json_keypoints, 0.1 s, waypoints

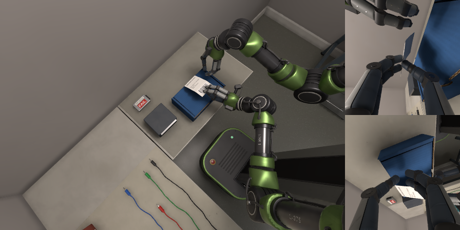R 526 -77 139, -7 30 -95, -95 26 15, 12, tips 0 -15 145, 12 14 147, -12 14 147. L 461 8 143, 97 23 -6, -6 -1 -100, 0, tips 0 6 144, 12 -7 146, -12 -7 146. Base. Camera 353 338 847, 21 -19 -96, -75 -66 -3
{"right": {"points": [534.7, -112.8, 253.4, 541.6, -81.5, 136.7, 511.3, -73.2, 141.4], "thumb": [0.0, -15.0, 145.4], "index": [11.5, 13.8, 146.9], "middle": [-11.5, 13.9, 146.8]}, "left": {"points": [343.9, -19.2, 150.0, 460.1, 7.7, 133.3, 461.2, 7.9, 153.3], "thumb": [0.0, 6.3, 144.4], "index": [11.5, -6.7, 146.1], "middle": [-11.5, -7.1, 146.0]}, "base": [0.0, 0.0, 0.000]}

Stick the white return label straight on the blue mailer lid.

{"right": {"points": [534.7, -112.6, 253.4, 541.8, -81.6, 136.6, 511.2, -73.2, 141.4], "thumb": [0.0, -15.6, 145.5], "index": [11.5, 13.8, 146.4], "middle": [-11.5, 14.4, 146.3]}, "left": {"points": [343.4, -18.6, 146.4, 459.6, 8.2, 129.5, 460.7, 8.3, 149.4], "thumb": [0.0, -0.1, 141.8], "index": [11.5, -1.3, 144.0], "middle": [-11.5, -1.6, 144.1]}, "base": [0.0, 0.7, 0.000]}
